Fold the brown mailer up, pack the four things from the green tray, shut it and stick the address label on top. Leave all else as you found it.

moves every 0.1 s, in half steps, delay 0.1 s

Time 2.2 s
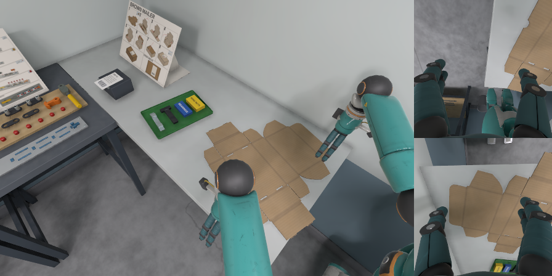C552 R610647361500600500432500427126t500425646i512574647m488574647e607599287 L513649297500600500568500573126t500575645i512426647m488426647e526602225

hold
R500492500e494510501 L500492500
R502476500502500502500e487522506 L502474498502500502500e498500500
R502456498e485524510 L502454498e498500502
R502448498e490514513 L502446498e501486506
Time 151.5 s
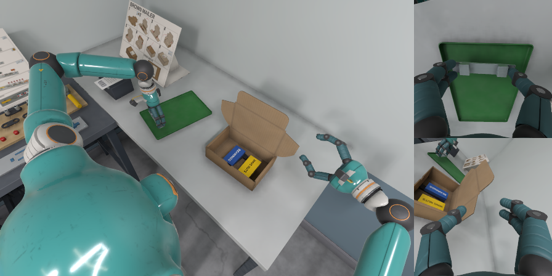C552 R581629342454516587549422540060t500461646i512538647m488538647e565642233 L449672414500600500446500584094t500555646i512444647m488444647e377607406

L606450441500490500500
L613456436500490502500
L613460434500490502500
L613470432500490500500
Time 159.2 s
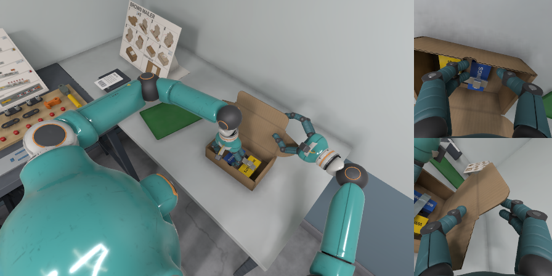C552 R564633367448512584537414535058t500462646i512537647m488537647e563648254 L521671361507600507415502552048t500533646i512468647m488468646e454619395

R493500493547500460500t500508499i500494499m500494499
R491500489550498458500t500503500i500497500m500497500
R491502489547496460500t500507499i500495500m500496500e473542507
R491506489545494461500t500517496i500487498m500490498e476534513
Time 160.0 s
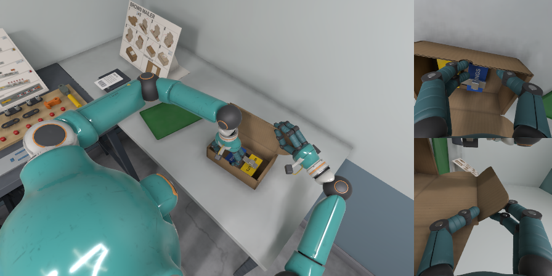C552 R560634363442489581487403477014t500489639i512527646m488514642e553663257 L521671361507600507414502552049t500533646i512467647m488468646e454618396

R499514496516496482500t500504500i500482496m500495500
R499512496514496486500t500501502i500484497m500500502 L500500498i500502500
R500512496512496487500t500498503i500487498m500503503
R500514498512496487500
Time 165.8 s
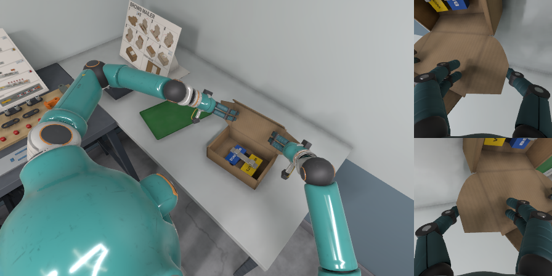C552 R570647361506559580409470529077t500453646i512547647m488548647e567639243 L521649399577560524451530582071t500543645i512455647m488457646e407618411

R492500501501510506500t500496500i500496500m500495500 L501500490494490497500t500487499i500509500m500509500
R486500498501522508500 L502498486492478499500t500506501i500498500m500498501
R480502496497534512500i500496500m500495500 L503498478488466499500t500510502m500495501
R479502493494544515500i500496500m500495500 L501500474486456500500t500507502i500498501m500497501
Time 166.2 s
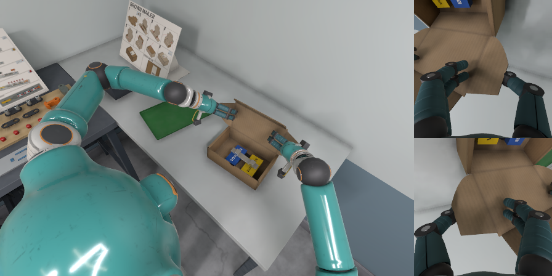C552 R569647360512560579415465539079t500448645i512543647m488544647e566640245 L521649397575560529443535574055t500537645i512464646m488465646e412621410

R476502495496552520500i500495500 L501502472480448501500i500501500m500501500
R476500499495556524500i500495500m500491500 L501500474476444501500t500502500i500504500m500504500
R478500501495552528500i500495500m500495500 L505498476474448499500t500496499i500502500m500503500e575506481
R479500503499548528500i500495500m500492500 L507498479472454495500t500488498i500507499m500507499
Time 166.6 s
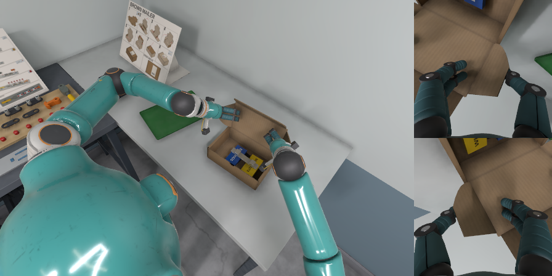C552 R564647359530566569441456567074t500448645i512538647m488540647e565642255 L522649392560566545420544542061t500543646i512465646m488465647e429624407

R481498504502542531500i500495500m500495500 L508498481471460490500t500480496i500512498m500512498
R483498506506536531500i500494500m500492500 L508496483469466486500t500480495i500513497m500513497
R485498508512532532500i500494500m500495500 L510496485470468480500t500482495i500512497m500512497
R487498508517528528500i500494500m500495500 L509498489474472479500t500489497i500506498m500506498
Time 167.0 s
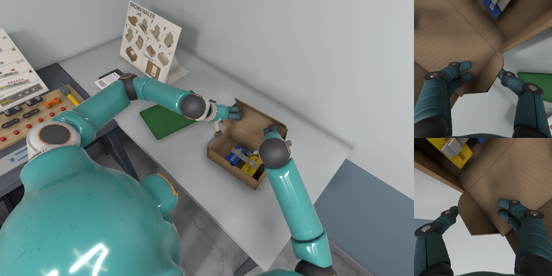C552 R560647360534571562475443579067t500448645i512532647m488533647e562645264 L523648388553571546418557507032t500525643i512476644m488476644e436628404

Ri500495499m500495500 Lt500488498i500511499m500511499
R500500498500498498500t500510500i500495499m500496499 L498498498504502499500t500508504i500494503m500493503
R506492487491476477500t500521499i500489497m500489497 L486492500523522513500t500511505
R512484471484462464500t500531495i500481494m500481494 L471486504533536524500t500513505m500490503
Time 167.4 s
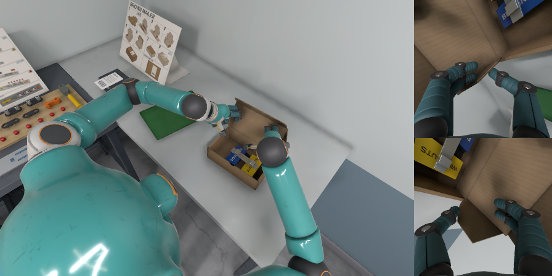C552 R559647360533570563482439577056t500454646i512526646m488528646e562645263 L524648387555570546421561500025t500522644i512481645m488479645e435628404

R524472457488468470500t500501500i500502501m500500501 L454474514528530520500t500508502m500496501
R535466448492482481500t500499501 L441466523515518512500i500498501
R536470454t500499502i500510503m500508503 L446468528t500500499
R530478468498502502500t500507501i500505501m500505501 L461478525500498502500t500497499
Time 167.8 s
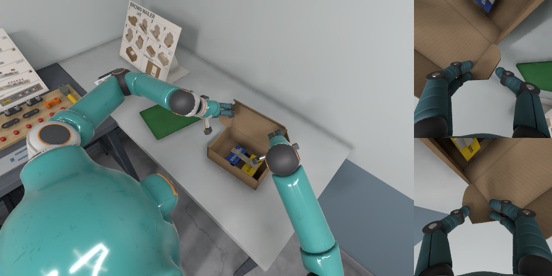C552 R565640351534569564456451576041t500466645i512523646m488523646e567638251 L513641391555569547417549525042t500532647i512474646m488473647e424621409

R520488482t500506500 L480490516t500496499
hold
L500500500
Lt500499500
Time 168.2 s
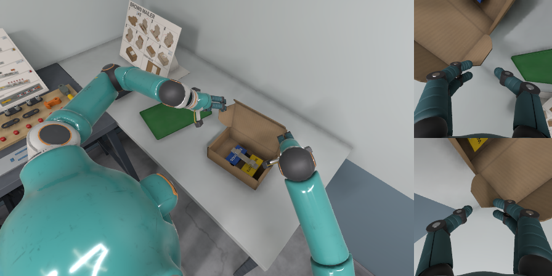C552 R568638347534570563458451577037t500472645i512526647m488526646e567637249 L509639393554569548416549524038t500528646i512474647m488473647e421620409

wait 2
L502500500 B500499501
R500500496500502500500 L504500500500502500500 B500497505
R499500492500506500500 L508500501500504500500 B500493510
R500500488500506500500 L510500501500506500500 B499490514
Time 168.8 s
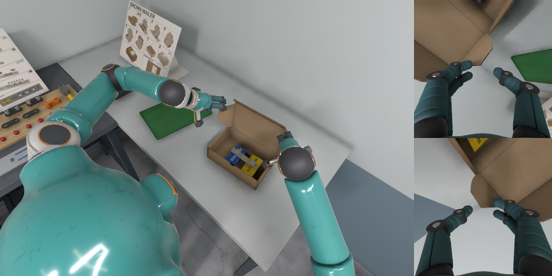C552 R568638348534570563458451577037t500472645i512526647m488526646e569637250 L509639394554569548416549524038t500528646i512474647m488473647e421620408

R501502488500506500500 L512500501500506500500 B499488516
R500500488500508500500 L510500501500506500500 B500487517
R499500490500506500500 L510500501500506500500 B500488516
R501502492500504500500 L508500503500506500500 B499491513
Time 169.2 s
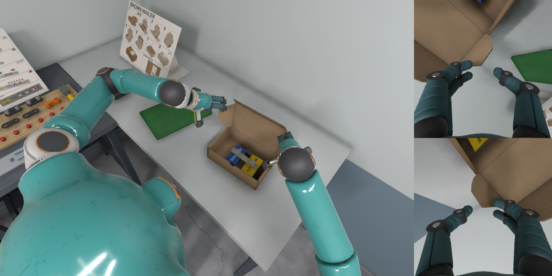C552 R568638347535569563458451577037t500472645i512526647m488526646e574637252 L509639393554569548416549524038t500528646i512474647m488473647e418620403

R499500494500504500500 L504500502 B499494509
R496498498
hold
hold
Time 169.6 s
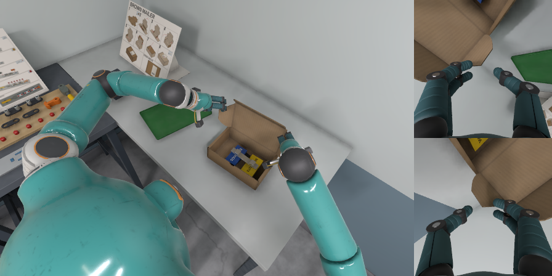C552 R568638347535569563458451577037t500472645i512526647m488526646e576637252 L509639393554569548416549524037t500528646i512474647m488473647e416620401

R520476502497492510500t500497500i500503500m500503500 L499486524488508502500t500502500i500497500m500498500
R542452505492484519500t500496500i500505500m500504500 L498470546473516503500t500504500i500496500m500496500
R548444506491480523500t500495500i500505500m500505500 L497462554469520502500t500505500i500495500m500495500
R545448508491480523500i500504500 L497468554469520504500t500503500m500497500
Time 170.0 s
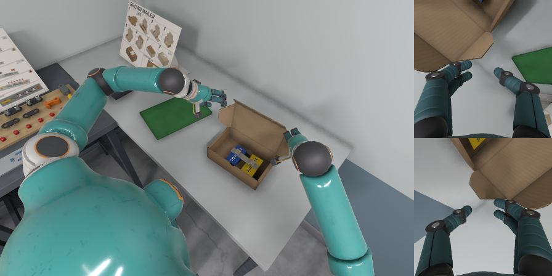C552 R574632348523575562457450575042t500470645i512529647m488529647e577631253 L509635400556575535417551524042t500530646i512471647m488471647e410618402

R543452509491480525500t500495500i500505500m500505500 L502472545469520504500t500505500i500495500m500495500
R537464511491478525500 L508478531469520502500
R526488515491476527500t500495500i500505500m500505500 L514488520469520502500t500506500i500495500m500494500
R517506522490474531500m500504500 L518492514469520502500t500503500m500497500
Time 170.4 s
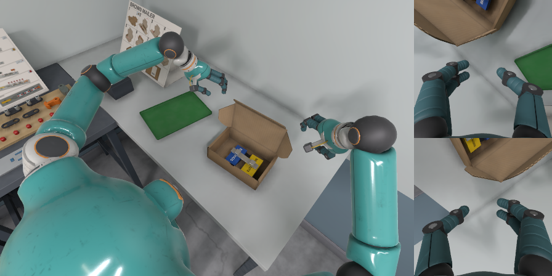C552 R582623350498581558455447572052t500465645i512534647m488534646e577623260 L510630408557582507419554524052t500535646i512466647m488466647e411616402

R513516526488474531500t500495500i500505500m500506500 L519494512469520504500t500505500i500494500m500495500
R509518525488476529500m500504500 L519496512469520504500i500496500
R501520526488476529500t500494500i500506500m500506500 L521500507471520504500t500506500i500494500m500494500
R492524531488474531500t500496500i500504500m500503500 L524506499471520504500t500503500i500497500m500496500
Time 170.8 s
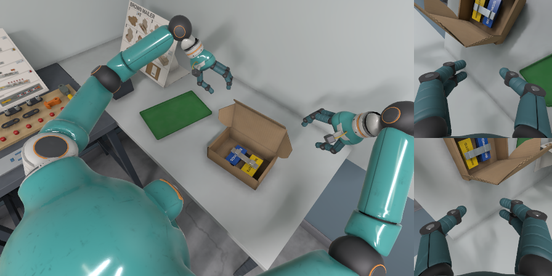C552 R584626355467582547454443568062t500460645i512539647m488539646e574619274 L514629410554581478422558523062t500540646i512461647m488461647e422616401

R475528535488474531500t500494500i500506500m500506500 L532514486469520504500t500506500i500494500m500494500
R463530540488476529500t500497500i500504500m500504500 L538522472469518504500t500504500i500496500m500496500
R464526534489482525500t500496500i500505500m500505500 L538526467471516504500t500506500i500494500m500494500
R467522524492486517500t500499500i500502500m500501500 L534526468475514503500t500502500i500498500m500498500
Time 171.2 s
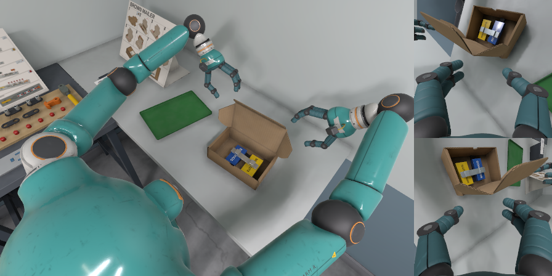C552 R577632363442575531454438564073t500454645i512544647m488545647e565610291 L521632405546574452423561520073t500546646i512456647m488456647e437616397

R473522509493496509500 L522526469481506504500
R476520497491506505500 L512522471487498504500t500497500i500503500m500503500
R481514492491516509500t500506500i500496500m500495500 L503514476488492502500t500493500i500504500m500505500
R483508490492522517500t500503500i500497500m500497500 L498508482486486500500t500497500i500502500m500503500
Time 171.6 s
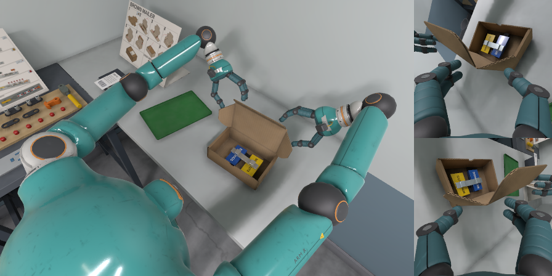C552 R570636364436572526459439568075t500454645i512546647m488545647e565616291 L525637398543568440422561514074t500546646i512455647m488455647e440621395

R483506490494520519500t500501500i500499500m500499500e519546464 L496506485486486498500i500501500
R483506492499518520500t500508500i500494500m500494500 L498506486487490494500t500491499i500507499m500507499
R487504494506514519500t500517498i500487499m500487499 L500504488487492490500t500482497i500514498m500514498
R489504495508510519500t500520497i500485498m500485498 L500504488490494487500t500479496i500516498m500516498
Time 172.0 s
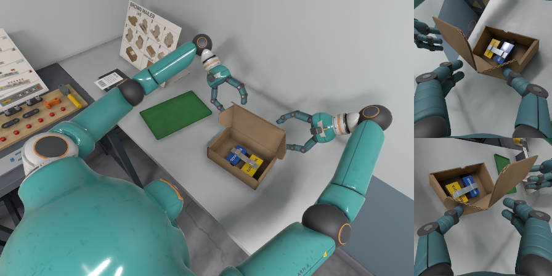C552 R567638363430563534478436574065t500459646i512541647m488540647e568627283 L525639395550561438423564501063t500540645i512460646m488460646e434628396

R486502496510510519500t500526493i500480496m500480496 L499502490490494487500t500475494i500521497m500520497
R486504498512508518500t500515497i500489498m500490498 L499504490490496485500t500502502i500499501m500498501
R488506499517504512500t500508499i500491499m500494500 L500506488494498483500t500505503i500499501m500496502
R486506496521502507500t500501501i500496500m500500501 L498508486499500480500t500504502i500499500m500496501
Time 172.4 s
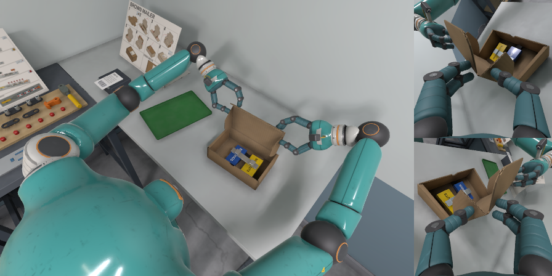C552 R564638362425551543491429569031t500477642i512528645m488522644e568636278 L525639392559550436431572493036t500525643i512471646m488474645e429635396

R481512488526498499500t500499500i500499500m500501500 L491512479507504477500t500497499m500504499e464536498
R474518479530492490500t500498500i500503500m500502500 L483518472515508474500t500496498m500505498e458538497
R469522470533490482500t500497500i500504500m500504500 L478522465524510471500t500499499i500499500m500502499
R468526466535488476500t500497500 L474526463530510469500m500499499
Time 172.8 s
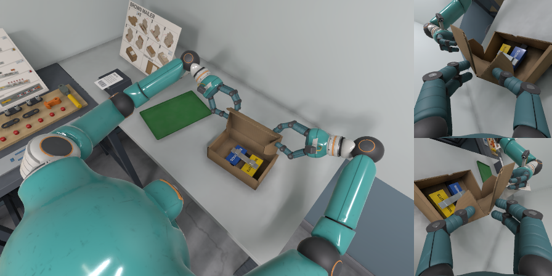C552 R560640358426544550487416553033t500476643i512530645m488523644e567647269 L522641388565544438445583502036t500524643i512469646m488475645e420644395

R468532466535488474500 L472530462532510470500t500501500
R470534468536490472500t500498500 L472534464534512470500t500501500i500499500
R474538468533488464500 L474540468541514475500t500501500
R477542471528486457500t500498501i500501500m500501500 L477542471549512482500t500502500m500499501
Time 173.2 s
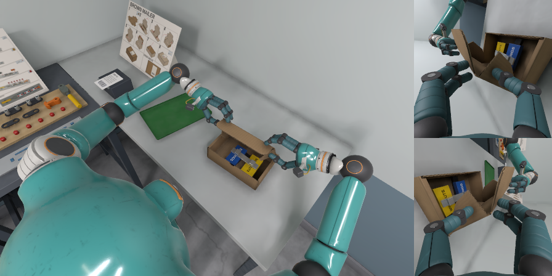C552 R554647350430544556466410528038t500474642i512533645m488526644e565658258 L516648380569544443465590528038t500525643i512467646m488473644e410652392

R485544476508490451500 L480544479550508500500
R492544481489500446500m500502500 L483546490550500520500t500502499m500499500
R500544488480508447500t500499500 L490544497549492530500t500501500
R503538494477512455500 L496538501540486533500t500501500i500503499m500499500
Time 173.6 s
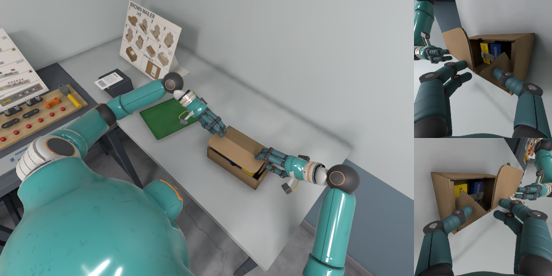C552 R551656345449566555434429524042t500472643i512535645m488527644e566657251 L511657376564566461463571559042t500528642i512464646m488472645e406647394

R510510503470510478500 L501510510514488532500m500499500
R514480514463506505500t500498500m500502500 L508480519488492535500m500499500
R521460525458504529500e521424577 L519460527465496536500t500501501m500498500
R529452528455504541500t500496501i500500501m500504501e519404577 L522450533451496536500t500503501i500500501m500497500
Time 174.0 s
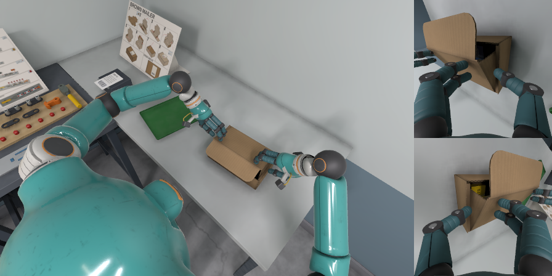C552 R553656346458582539431443544044t500471643i512534645m488529644e571645262 L512657379547582468442557558042t500528642i512467645m488471645e418637397

R542450515461508537500t500496501e518404553 L507448541456492529500t500505502i500499501m500496501
R552450501472512527500t500496501m500504501e517416526 L490452549467490522500t500506502i500498501m500495501
R548462490484512516500t500497501i500501500m500503501e513440506 L480464546478490513500t500505502m500496502
R540474487493510509500t500497501i500501500m500503501e511458493 L479472536489490507500
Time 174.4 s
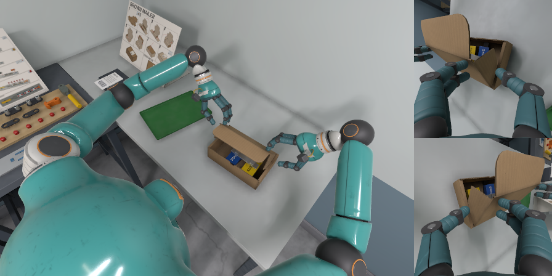C552 R563645348440577522449442563050t500467644i512534646m488533645e574627269 L512647388534576445427558536050t500533645i512466646m488467646e427629398

R523488491496506503500t500498501e505476493 L487486523t500502501
R508498497
L500502500t500501500
hold
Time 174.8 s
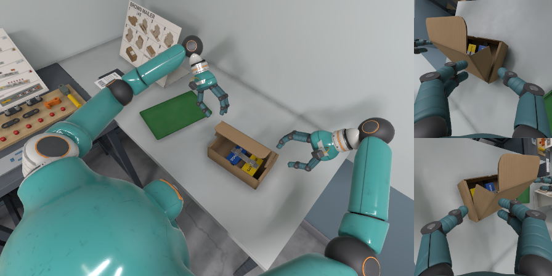C552 R567643346438576522453442567054t500464645i512535646m488535646e575624269 L509644392535575444425558532054t500536646i512465646m488465647e426628398

hold
hold
R469456522478522515500 L519506523506500487500t500497500i500501501m500502500
R440414543454544529500 L537516545513502473500t500491499i500506500m500507499
R427420551446552531500 L527528556514502471500t500495500i500505500m500505500
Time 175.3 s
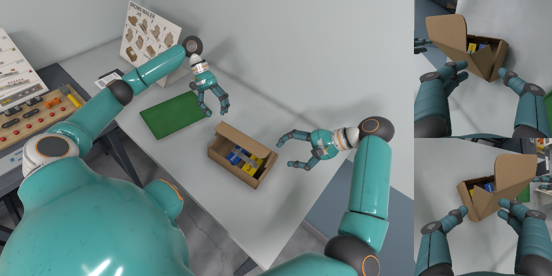C552 R562636350435573521466447578054t500464645i512535646m488535646e573619275 L512645395540575447429562534052t500535645i512466646m488466647e427629398

R427454549445552533500 L509536560511502475500t500496500m500503500
R429486550445554535500 L503540559511502479500t500489497i500509498m500510498
R430510548445554535500 L501542557510500481500t500496500i500504500m500505500
R428524547443554535500e490526513 L508546547508500481500t500497501i500504501m500504501
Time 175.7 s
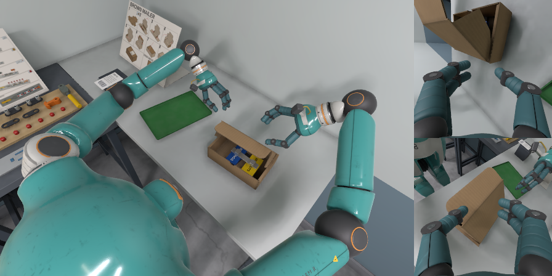C552 R546628361426564521512482598054t500464645i512535646m488535646e570620282 L515653408552571452442570541035t500525644i512473646m488474646e425633397

R428528547445554533500e493526509 L516548532508500483500t500499501i500501501m500501501
R434528544450550530500e493528505 L531550512508500485500t500489497i500509498m500508498
R447526536458542527500 L543554495508500487500t500495500i500505500m500505500
R469516520474524517500 L548554486505502489500i500504500m500504500
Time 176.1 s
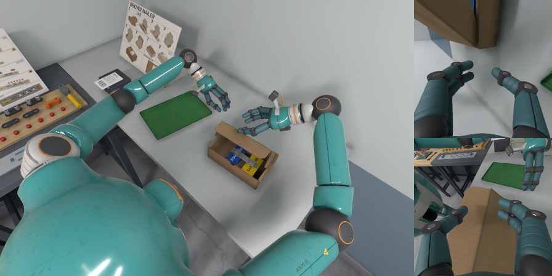C552 R530634371421554527547527584054t500464645i512535646m488535646e568625284 L520664414560567456451574546024t500520644i512479646m488479646e427639395

R489506507491510507500 L548550484505502489500t500501502i500502501m500502501
R496504500500502500500t500504500i500497500m500497500 L550544474505500493500t500495499i500504499m500504499
R497510496502500496500t500503500 L549536464502498496500t500499500i500502500m500501500
R495512493505498495500t500505500i500496500m500496500 L548524458t500495498i500504499m500504499
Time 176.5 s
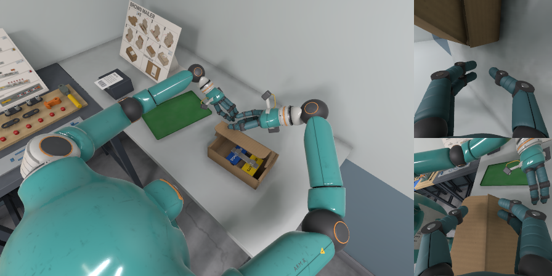C552 R527636372420553529552535578051t500466645i512534646m488534646e568627283 L531674409564564458457576549018t500517645i512482646m488483646e434644391

R493516491507496493500t500513497i500490498m500490498 L544520453t500502501i500500501m500499501
R491518489512496487500t500502500i500499500m500498500 L529514459i500499501
R488522484519498480500t500498501i500500501 L514510469
R480530479528500471500t500494502 L502504484m500499500e494502501
